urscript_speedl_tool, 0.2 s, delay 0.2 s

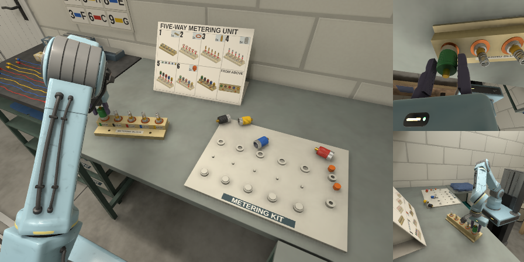R -374 522 653, 0 100 2, 100 0 0, 37. Base. Camera 599, -4 70 71, 100 5 0

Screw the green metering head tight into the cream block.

speedl(in_tool([0.000, 0.000, 0.000, 0.00, 0.00, -0.01]), a=5)
rq_move(125)
set_base([0.000, 0.000, 0.00])
